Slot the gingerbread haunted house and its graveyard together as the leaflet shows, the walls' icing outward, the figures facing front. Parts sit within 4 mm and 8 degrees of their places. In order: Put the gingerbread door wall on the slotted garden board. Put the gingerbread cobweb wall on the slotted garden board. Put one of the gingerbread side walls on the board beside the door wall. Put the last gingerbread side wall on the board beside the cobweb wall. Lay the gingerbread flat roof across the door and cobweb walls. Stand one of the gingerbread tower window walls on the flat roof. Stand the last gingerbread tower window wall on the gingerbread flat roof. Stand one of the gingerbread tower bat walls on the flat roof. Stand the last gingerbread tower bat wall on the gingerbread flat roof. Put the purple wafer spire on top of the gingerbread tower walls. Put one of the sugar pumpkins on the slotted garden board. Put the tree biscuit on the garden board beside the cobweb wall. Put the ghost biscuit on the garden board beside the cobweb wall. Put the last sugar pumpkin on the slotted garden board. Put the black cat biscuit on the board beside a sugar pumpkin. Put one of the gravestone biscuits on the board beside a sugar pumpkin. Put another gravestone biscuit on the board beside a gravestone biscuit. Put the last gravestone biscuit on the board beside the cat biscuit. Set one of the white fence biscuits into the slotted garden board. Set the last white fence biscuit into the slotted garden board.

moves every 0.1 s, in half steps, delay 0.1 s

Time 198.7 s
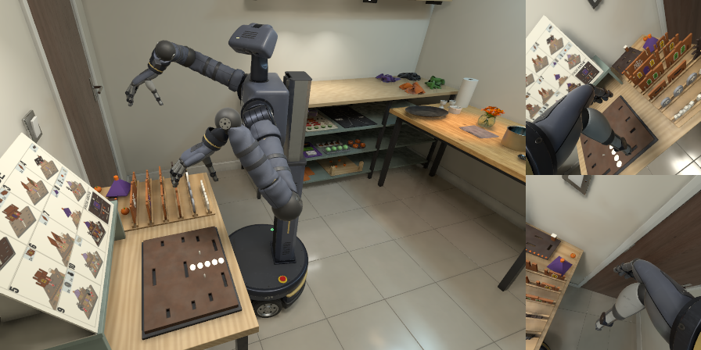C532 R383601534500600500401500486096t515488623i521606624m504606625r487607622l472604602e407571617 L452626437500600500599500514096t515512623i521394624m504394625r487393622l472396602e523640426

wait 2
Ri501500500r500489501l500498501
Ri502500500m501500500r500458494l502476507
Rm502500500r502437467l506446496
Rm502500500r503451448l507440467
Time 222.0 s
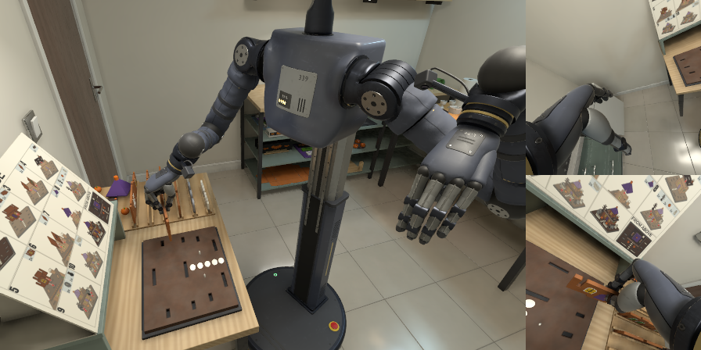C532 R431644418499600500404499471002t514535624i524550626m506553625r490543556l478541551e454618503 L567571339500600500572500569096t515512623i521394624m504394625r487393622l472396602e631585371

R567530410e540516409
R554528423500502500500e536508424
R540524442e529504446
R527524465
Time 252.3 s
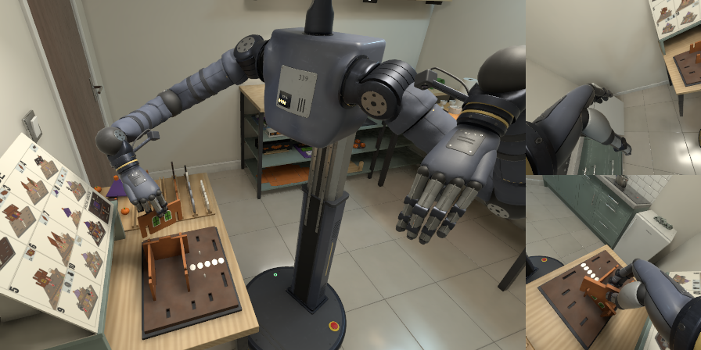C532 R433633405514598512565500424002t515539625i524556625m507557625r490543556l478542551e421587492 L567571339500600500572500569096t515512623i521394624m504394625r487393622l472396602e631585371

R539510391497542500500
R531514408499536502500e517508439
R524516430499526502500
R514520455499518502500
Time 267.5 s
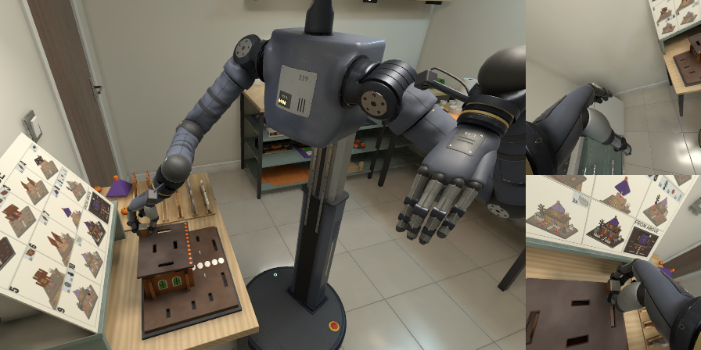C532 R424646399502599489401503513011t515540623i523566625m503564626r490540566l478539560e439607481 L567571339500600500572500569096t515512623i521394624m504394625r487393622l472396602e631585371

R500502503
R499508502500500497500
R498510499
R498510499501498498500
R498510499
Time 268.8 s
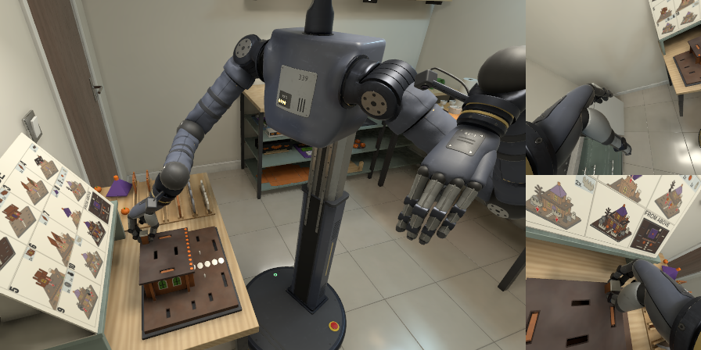C532 R424652399504599489401505512011t515540623i523566625m503564626r490540566l478539560e440608482 L567571339500600500572500569096t515512623i521394624m504394625r487393622l472396602e631585371

R500506500
Rm501503500
R500500500m502505500
Rm503506500
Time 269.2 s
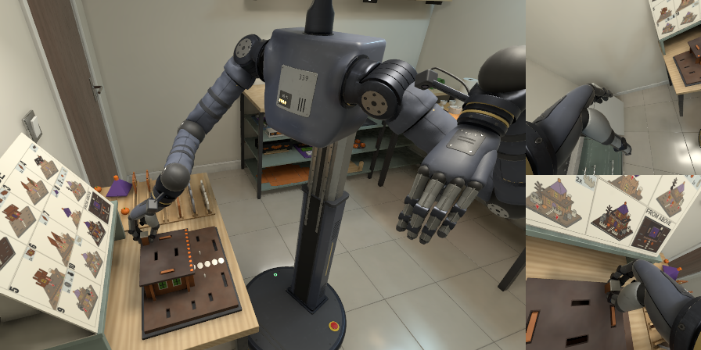C532 R424653399504599489401505512011t515540623i523566625m504565625r490540566l478539560e440608482 L567571339500600500572500569096t515512623i521394624m504394625r487393622l472396602e631585371

Ri498488496m502506500
Rm500504501
Rm498500501
hold
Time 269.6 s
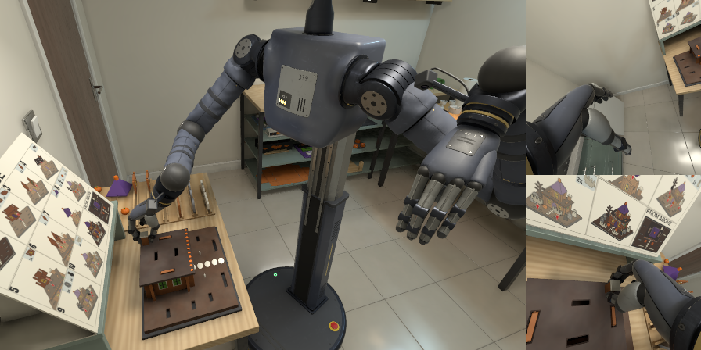C532 R424653399504599489401505512013t515540622i523567625m506570625r490540566l478539560e440608482 L567571339500600500572500569096t515512623i521394624m504394625r487393622l472396602e631585371

Rt504515493i499488496m499495500
R502500501503500502500t502508497i499494498m500499500
R502502501508500509500t500499500i500501500m501502500
R501500498509500512500t500498500i500501500m501505500
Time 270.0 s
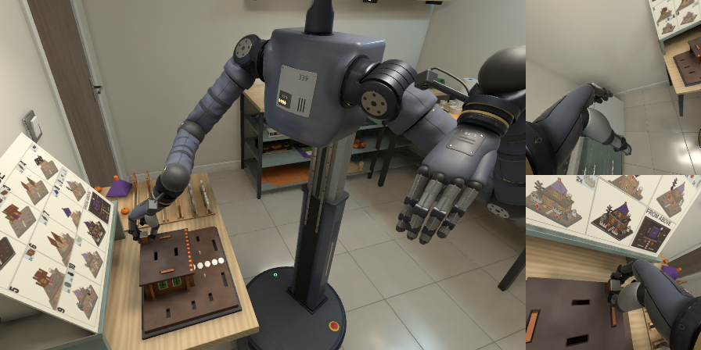C532 R424653399502600491401503512013t515540622i523568625m504567625r490540566l478539560e440608481 L567571339500600500572500569096t515512623i521394624m504394625r487393622l472396602e631585371

R501498498506500512500t500497500i500502500m501505500
R500496497504500511500t500497500i500503500m500505500
R497494498503500512500t500497500i500503500m500502500
R498490499501500508500i500501500m500498500
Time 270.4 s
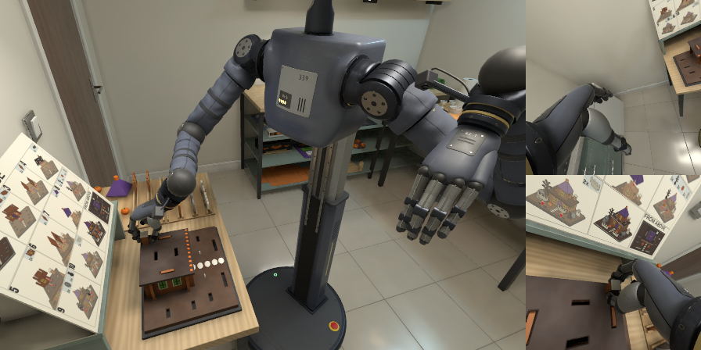C532 R423653399494600495401495512020t514537623i523570625m505573625r490540566l478539560e441608479 L567571339500600500572500569096t515512623i521394624m504394625r487393622l472396602e631585371

R497488500499500504500i500497500m500496500
R497476500499500504500t501498500i500496500
R499464502t501494501i500498500
R491452515500498500500
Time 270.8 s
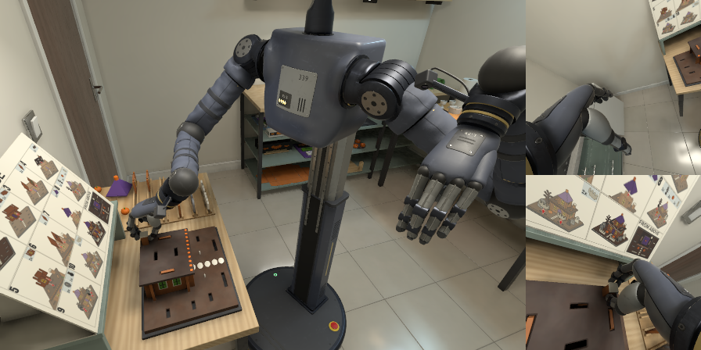C532 R423650399489599495401490512021t514534623i523569625m505570625r490540566l478539560e440608478 L567571339500600500572500569096t515512623i521394624m504394625r487393622l472396602e631585371

R477442543501494498500t500495500
R460460575501488496500t500496500m501500500e458472584
R446494602501486496500t500496501i501501501e460468621
R439516617502484497500t500497501e471462639
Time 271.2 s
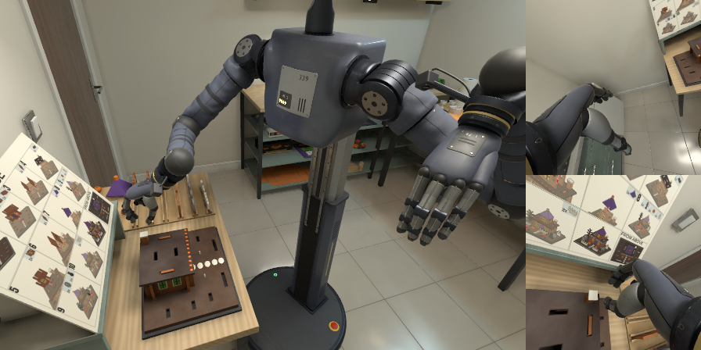C532 R417640410491599495401491506027t515527623i523569625m506570625r490540566l478539560e432602495 L567571339500600500572500569096t515512623i521394624m504394625r487393622l472396602e631585371

R439522622502484497500t500497501e479450641
R438520619502484497500e488436637
R439520617504484495500e495424628
R439520617504484495500e501414617
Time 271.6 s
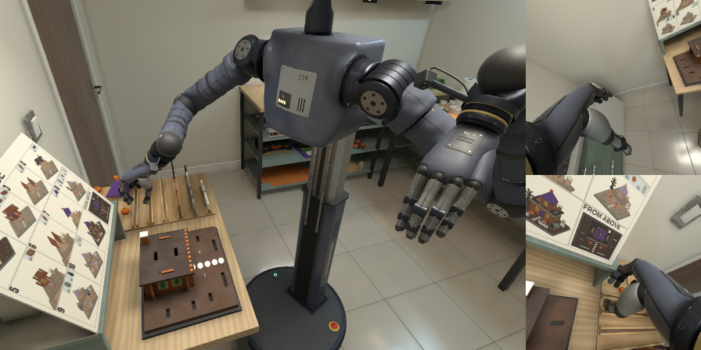C532 R405644433493600496400493495031t515524624i524570626m506570625r490540566l478539560e429593518 L567571339500600500572500569096t515512623i521394624m504394625r487393622l472396602e631585371

R439522617502484497500i500501500e504406602
R438522619502484497500
R438520619501484496500
R439520617501484496500
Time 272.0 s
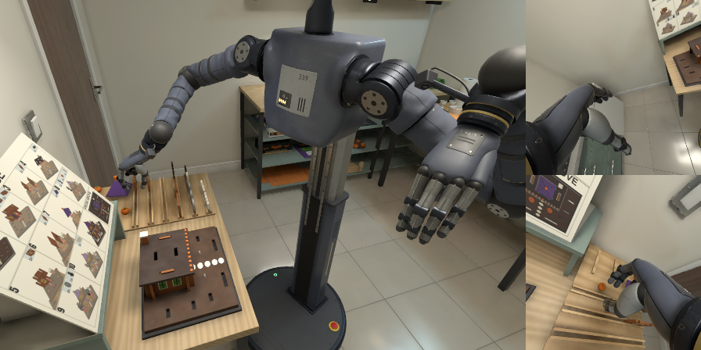C532 R391648459496600498402496482032t515523624i524570626m506570625r490540566l478539560e430573540 L567571339500600500572500569096t515512623i521394624m504394625r487393622l472396602e631585372

R438520616502484497500
R442520612504484498500
R446520602501486498500
R460524578501490498500
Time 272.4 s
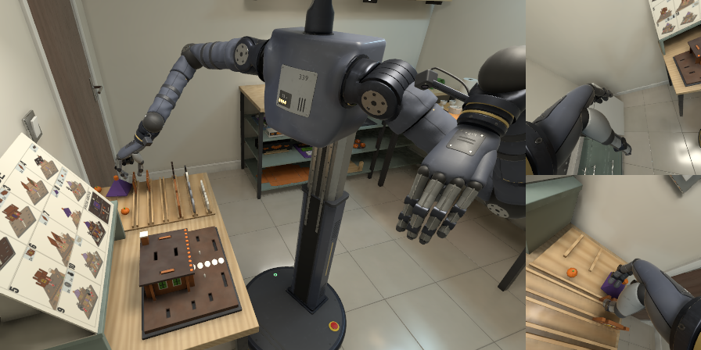C532 R378653485499600500404499471032t515523624i524571626m506570625r490540566l478539560e432556549 L567571339500600500572500569096t515512623i521394624m504394625r487393622l472396602e631585372

R477530543501494498500
R492526517
R498512503
R500502500
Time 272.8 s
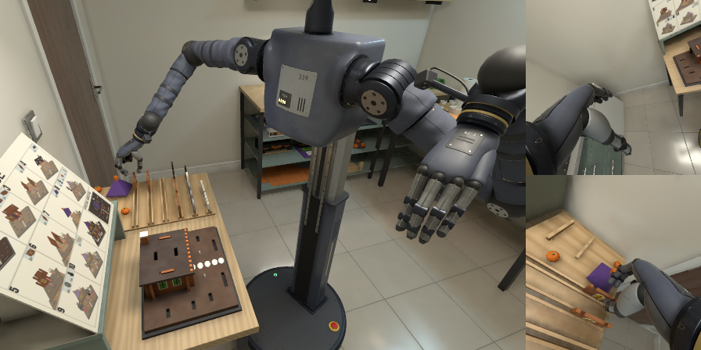C532 R372659496501600500406501466032t515523624i524571626m506570625r490540566l478539560e433556550 L567571339500600500572500569096t515512623i521394624m504394625r487393622l472396602e631585372

hold
hold
hold
hold
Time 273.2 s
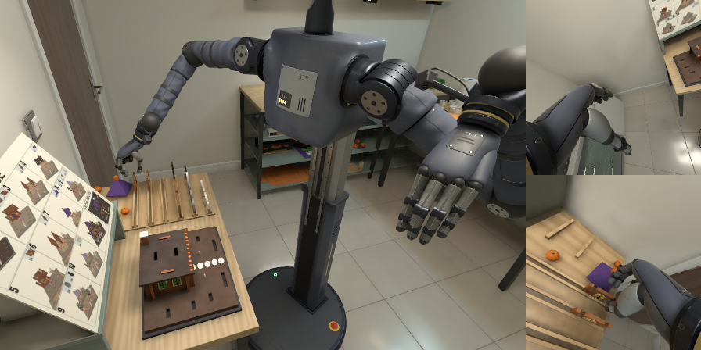C532 R372659496500600500406500466032t515523624i524571626m506570625r490540566l478539560e433556550 L567571339500600500572500569096t515512623i521394624m504394625r487393622l472396602e631585372

R500498497
hold
hold
R500502500t500501500i500498500
R500512497t500506500i500494500m500496500
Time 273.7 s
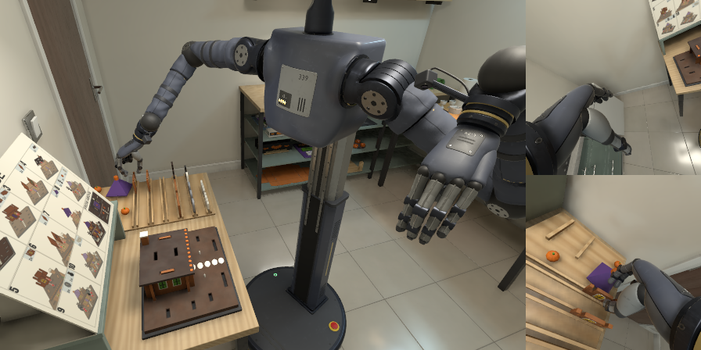C532 R372659496500600500406500466032t515523624i524571626m506570625r490540566l478539560e433556550 L567571339500600500572500569096t515512623i521394624m504394625r487393622l472396602e631585372

R500522497499498502500
R501528498t500505500i500494500m500496500
R501528498t500505500i500494500m500496500
R500522500t500504500i500494500m500496500
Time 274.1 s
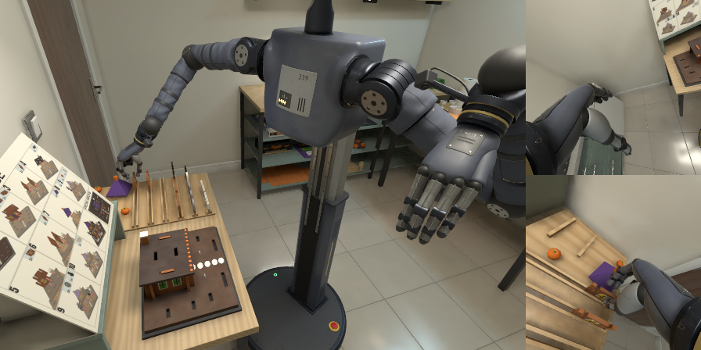C532 R372663495500600500406500465021t515529625i524564626m506566625r490540566l478539560e433559549 L567571339500600500572500569096t515512623i521394624m504394625r487393622l472396602e631585372

R500516500t500505500i500494500m500496500
R500512500t500505500i500494500m500496500
Rt500505500i500493500m500495501
R500504500t500505500i500493499m500495500
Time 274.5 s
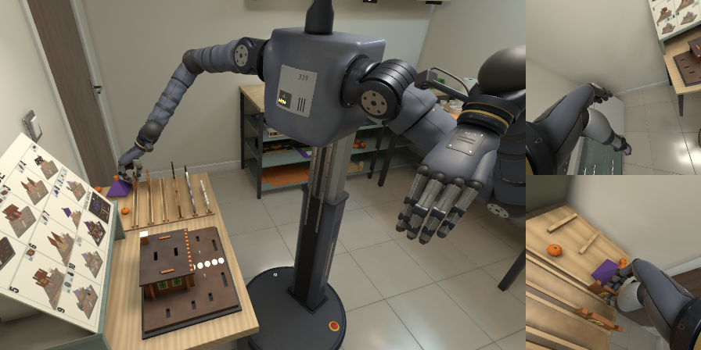C532 R372667495500600500406500465008t515535625i524556626m506560625r490540566l478539560e433563548 L567571339500600500572500569096t515512623i521394624m504394625r487393622l472396602e631585372

Rt500500499i499498499m500495500
Rt500500499i499499499m500494500
Rm500495500
Rt501506499i499496499m500500499
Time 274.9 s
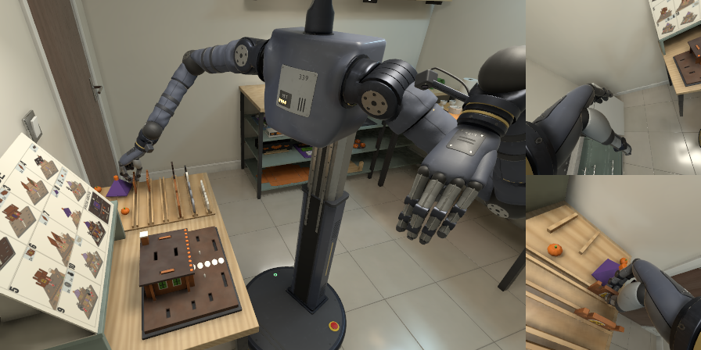C532 R372667495500600500406500465005t515534625i524554626m506555626r490540566l478539560e433563548 L567571339500600500572500569096t515512623i521394624m504394625r487393622l472396602e631585372

Rt501512497i499494498m500499498r500500498l501500498
Rt501517495i499493498m500496497r500500497
Rt501515495i498492497m499494497r500500497l501501497
Rt501513496r500500497
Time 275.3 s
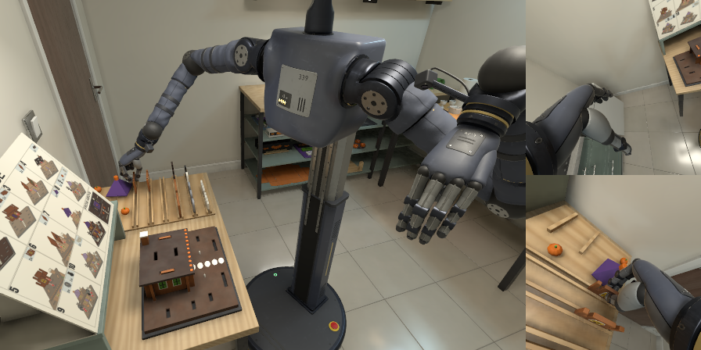C532 R372667495500600500406500465002t515537624i524554626m507555625r490540564l479539558e433563548 L567571339500600500572500569096t515512623i521394624m504394625r487393622l472396602e631585372

Rr500500497l501500498
Rr500500497l500500498
R502498501
R502486501r500501497l500500498
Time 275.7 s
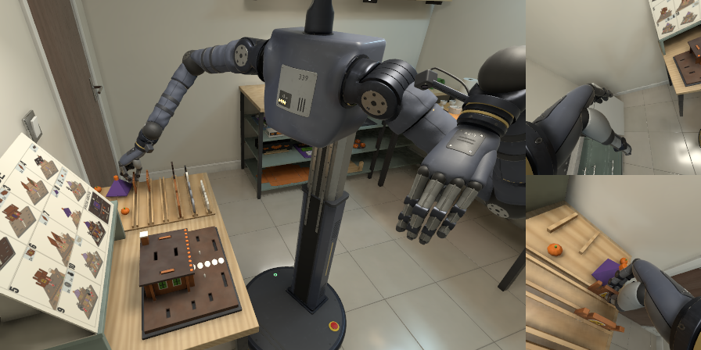C532 R372667495500600500406500465002t515537624i524554626m506554625r490540560l479540555e433563548 L567571339500600500572500569096t515512623i521394624m504394625r487393622l472396602e631585372

R500468500
R507446485500490500500m500495497r500501497l500501498
R516432469500476500500
R529442449500458500500
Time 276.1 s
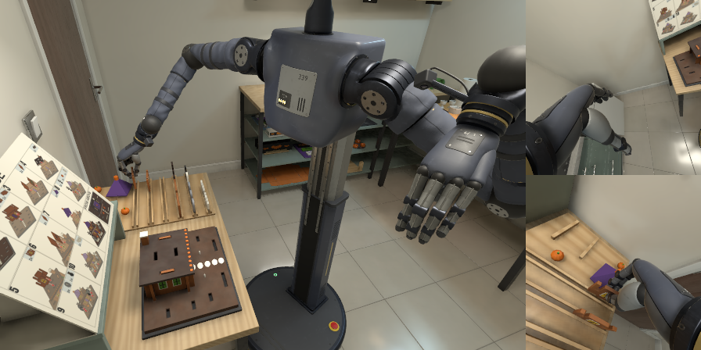C532 R373659493499600500408499460002t514537624i524553626m506554625r490541557l479540552e433558549 L567571339500600500572500569096t515512623i521394624m504394625r487393622l472396602e631585372

R539462434501444498500r499501499l500501499
R539474429500442500500
R536480434498446499500
R535484439500448500500
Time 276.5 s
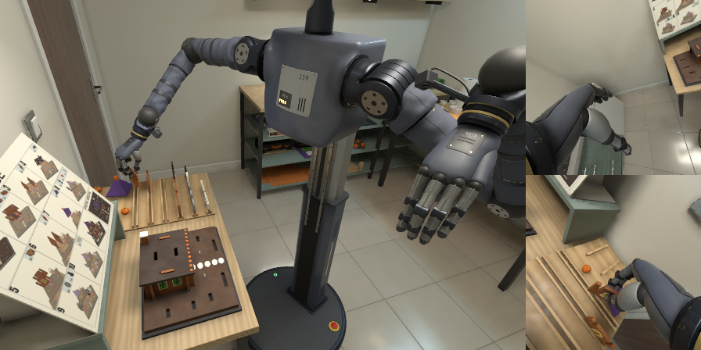C532 R381650479499600500430500428002t514537624i524553626m506555625r490542556l478542551e432553550 L567571339500600500572500569096t515512623i521394624m504394625r487393622l472396602e631585372

R536482434500446500500
R538480431500444500500
R542476426498440499500
R544476423498436499500
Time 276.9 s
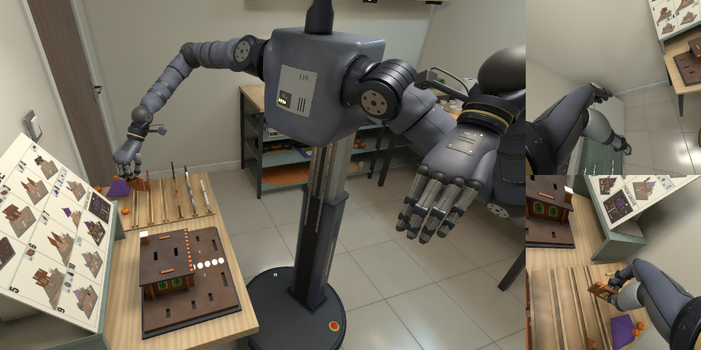C532 R389646465500600500465500407002t514537624i524553626m506555625r490542556l478542551e431557548 L567571339500600500572500569096t515512623i521394624m504394625r487393622l472396602e631585372

R543476422500436500500
R543476422500436500500
R542476423498436499500e474546442
R542478423500436497500
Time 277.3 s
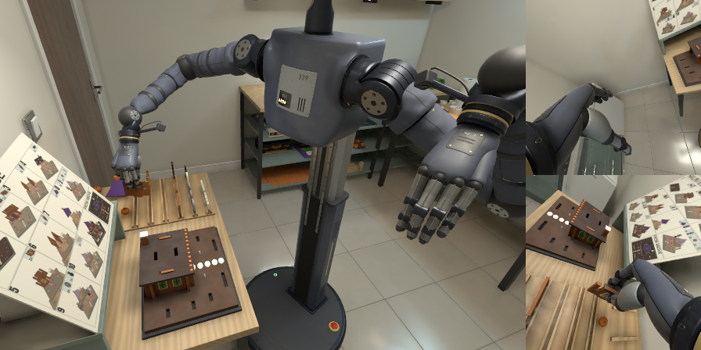C532 R400641446500600499518499402002t514537624i524553626m506555625r490542556l478542551e426569537 L567571339500600500572500569096t515512623i521394624m504394625r487393622l472396602e631585371

R543476422500436500500
R543478422500436500500
R543478422500438500500
R544478423501438498500
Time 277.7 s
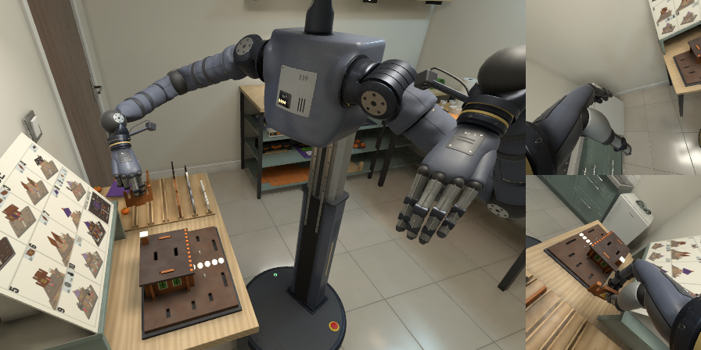C532 R408636431501600499557499418002t514537624i524553626m506555625r490542556l478542551e422576524 L567571339500600500572500569096t515512623i521394624m504394625r487393622l472396602e631585371

R544476423501436498500
R543476422500436500500
R543476422500438500500
R542476423500438500500e499490378
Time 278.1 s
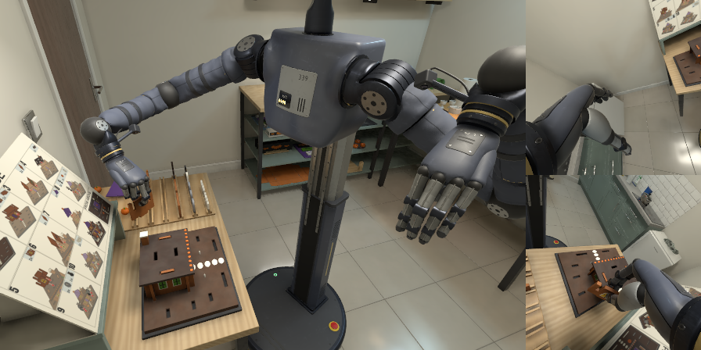C532 R418631414501600500589499454002t514537624i524553626m506555625r490542556l478542551e418581500 L567571339500600500572500569096t515512623i521394624m504394625r487393622l472396602e631585371

R544478423500438500500e507482374
R543488425500438500500
R542514426500440500500
R537538433500446500500
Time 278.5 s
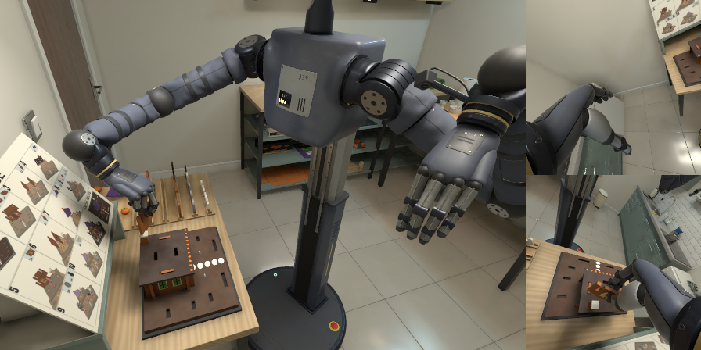C532 R427628398502600500600498499002t514537624i524553626m506555625r490542556l478542551e420578472 L567571339500600500572500569096t515512623i521394624m504394625r487393622l472396602e631585372

R529548449500458500500
R519544466500470500500
R509538485500484500500
R504528495499494502500
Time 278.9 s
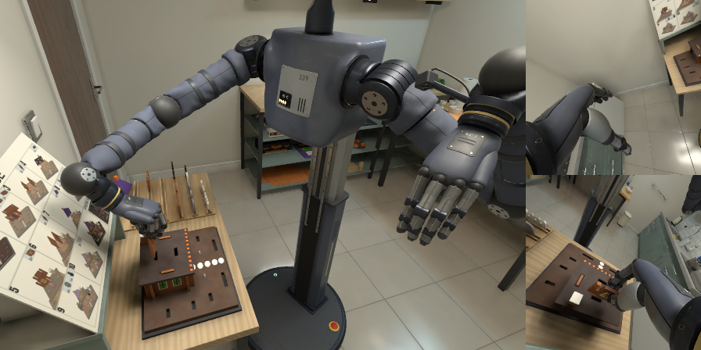C532 R433638388502600501596498528002t514537624i524553626m506555625r490542556l478542551e430578451 L567571339500600500572500569096t515512623i521394624m504394625r487393622l472396602e631585372

R500516500
hold
hold
hold
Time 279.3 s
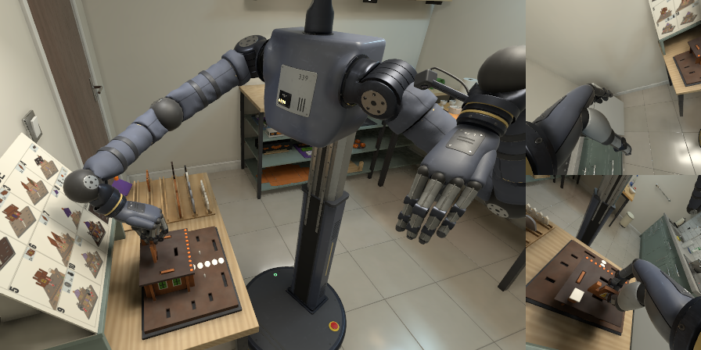C532 R433641387502600501596498529002t514537624i524553626m506555625r490542556l478542551e433579448 L567571339500600500572500569096t515512623i521394624m504394625r487393622l472396602e631585372

R500502500502502501500
R499508502502502504500
R500510503502504504500
R500510503
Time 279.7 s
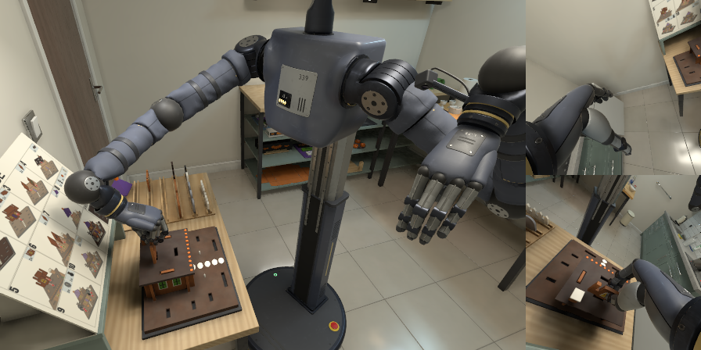C532 R433642388500600502596500528002t514537624i524553626m506555625r490542556l478542551e433579448 L567571339500600500572500569096t515512623i521394624m504394625r487393622l472396602e631585372

R499510502502502501500
R500512500
R500512500
R500510500
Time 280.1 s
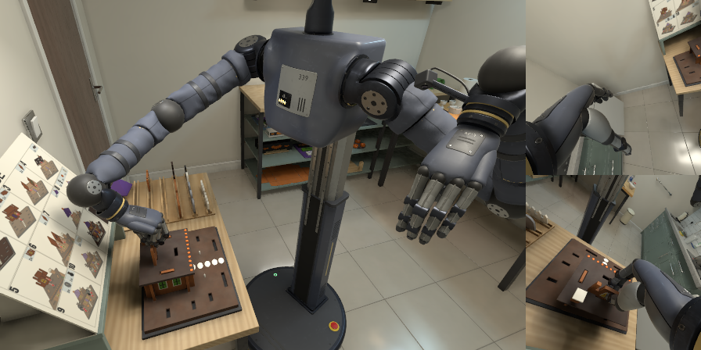C532 R433644388499600503597500526002t514537624i524553626m506555625r490542556l478542551e433580448 L567571339500600500572500569096t515512623i521394624m504394625r487393622l472396602e631585372

R500508500
hold
hold
hold
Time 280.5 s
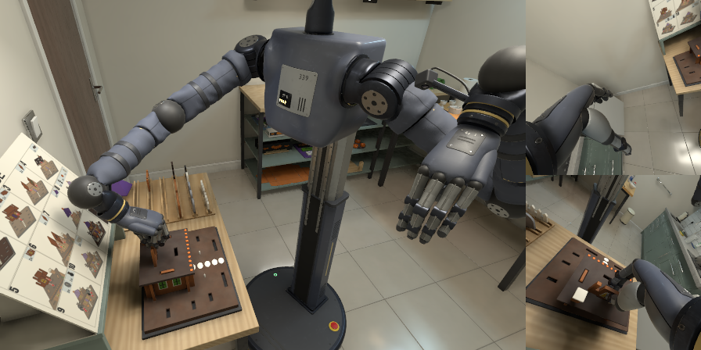C532 R433645388499600503596500526002t514537624i524553626m506555625r490542556l478542551e434580448 L567571339500600500572500569096t515512623i521394624m504394625r487393622l472396602e631585372

Rt502511497i499494498m500496498r500501500
R500506500t501504499i500498499m500498499
Rt500499500i500501500m500501500r500499500
R500502500t500498500i500502500m500502500r500499500
R500498500t500497500i500503500m500503500
R499492502t500496500i499504500m500504500
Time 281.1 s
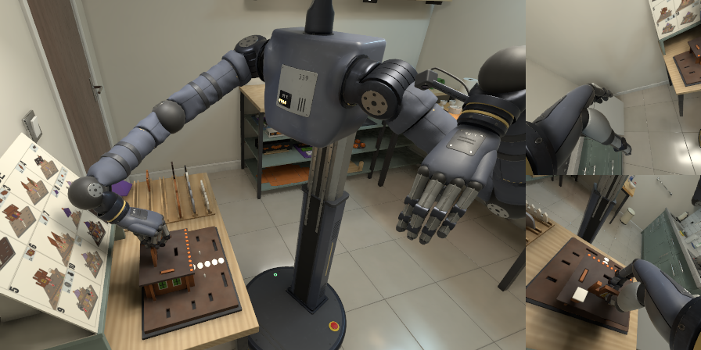C532 R433646388499600503596500526006t514534625i524555626m506556625r490542556l478542551e434580447 L567571339500600500572500569096t515512623i521394624m504394625r487393622l472396602e631585372

R499476502t500493500i499511500m500508501r500498502l500500502
R498460503t500495500i500509500r500499506l500499503
R489446524t501498500r500499506
R477442556502498501500m500502500l501498505e450484565
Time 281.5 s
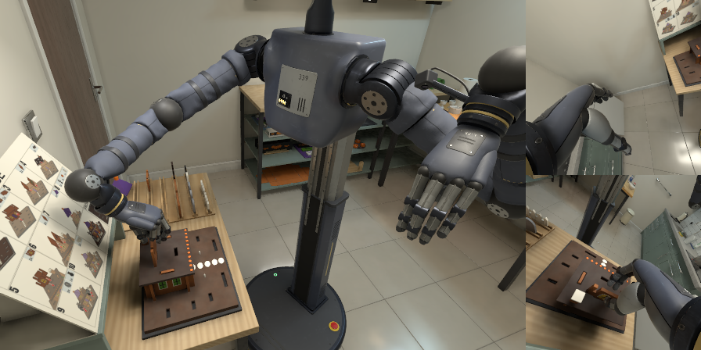C532 R432639388499600503596501526021t514528625i523565626m506564626r490540560l478541554e432579449 L567571339500600500572500569096t515512623i521394624m504394625r487393622l472396602e631585372

R461468589503498500500r500500502e447492588
R453502613506498499500r500500502l500500503e456504600
R449522622506498499500r500500502l500500502
R449526622506498499500r500500502
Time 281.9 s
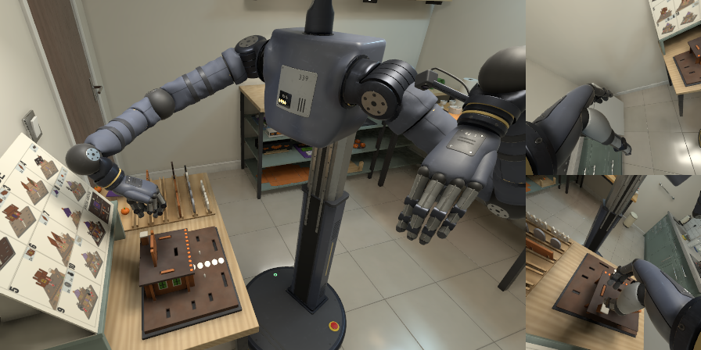C532 R422635412498600505596501528022t515528625i524566626m506565626r490540564l478540558e420579473 L567571339500600500572500569096t515512623i521394624m504394625r487393622l472396602e631585371

R450528620504498501500r500500502
R450528620506496502500
R450526620507496501500
R450526620e495486582
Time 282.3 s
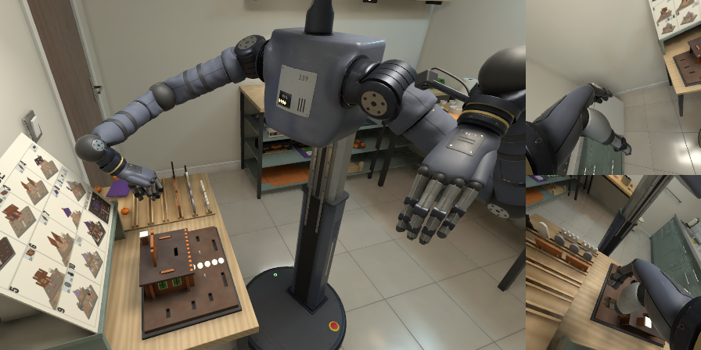C532 R412641435497600508595501530022t515528625i524566626m506565626r490540566l478539559e417579489 L567571339500600500572500569096t515512623i521394624m504394625r487393622l472396602e631585371

R448528619504498501500e497482579
R447528621506496502500
R450526620506496502500
R450526620506498502500
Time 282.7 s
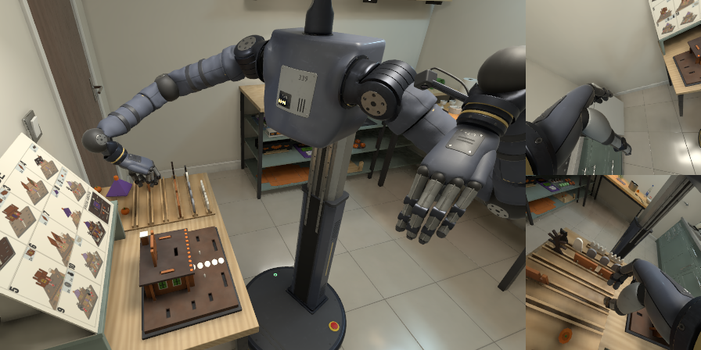C532 R400647465496599512595500532022t515528625i524566626m506565626r490540566l478539559e417576510 L567571339500600500572500569096t515512623i521394624m504394625r487393622l472396602e631585371

R450526620504498501500
R451526619504496501500
R454528611506496502500
R458528597
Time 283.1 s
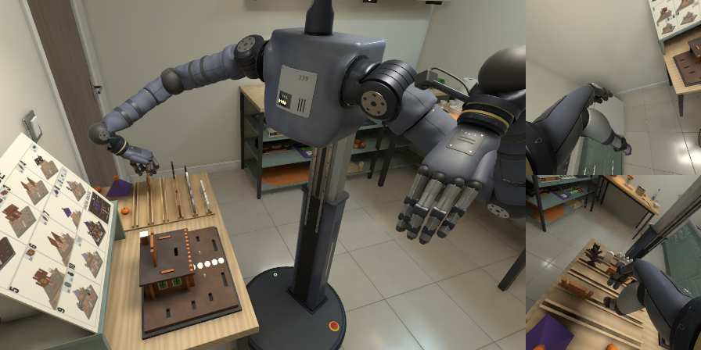C532 R389653491495599515594500534022t515528625i524566626m506565626r490540566l478539559e419574519 L567571339500600500572500569096t515512623i521394624m504394625r487393622l472396602e631585371

R473530565
R486530532502498501500
R495520509
R500506500502500501500
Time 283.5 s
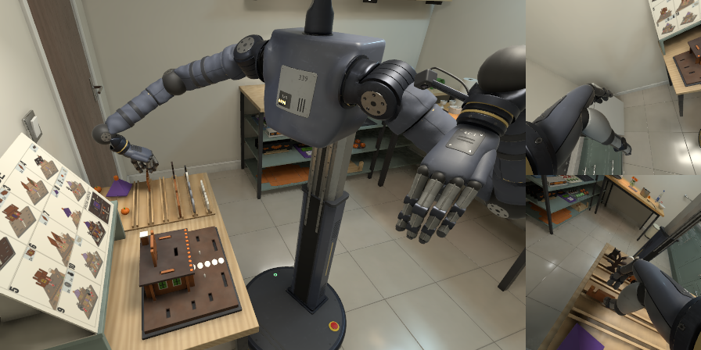C532 R385659500494599516594500535022t515528625i524566626m506565626r490540566l478539559e420575520 L567571339500600500572500569096t515512623i521394624m504394625r487393622l472396602e631585371

hold
hold
R500512500t500506500i500495500m500495500
R500524500500502500500i500494500m500494500e498506486
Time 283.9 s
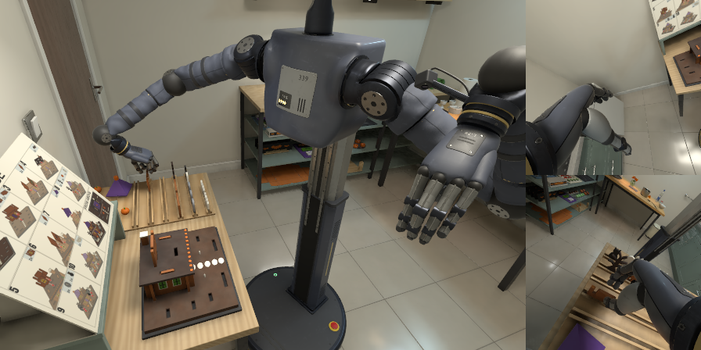C532 R385659500494598517594500535022t515529625i524565626m506565626r490540566l478539559e420575520 L567571339500600500572500569096t515512623i521394624m504394625r487393622l472396602e631585371

R501532498t500506500i500494500m500494500
R500530497t500506500i500494500m500494500
R500524500t500506500i500494500m500494500
R500514500t500506499i500493499m500494499
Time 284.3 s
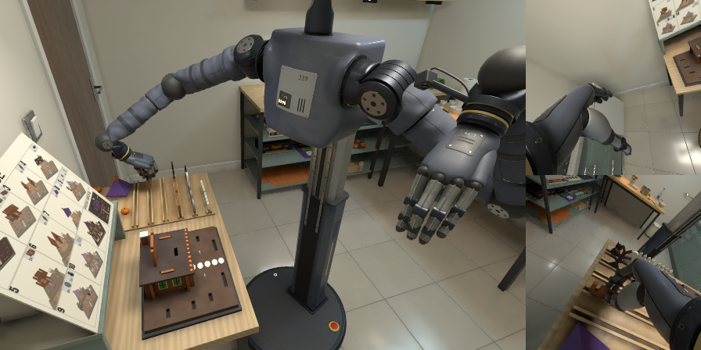C532 R385666500494598517594500534006t515536625i524557626m506557626r490540566l478539559e420578516 L567571339500600500572500569096t515512623i521394624m504394625r487393622l472396602e631585371

Rt500503499i500497499m500498499
R500504500t500508497i499497498m500497498r500500499
Rt501514495i498495498m499495497r500500497l501500497
Rt501515495i498494498m499494497
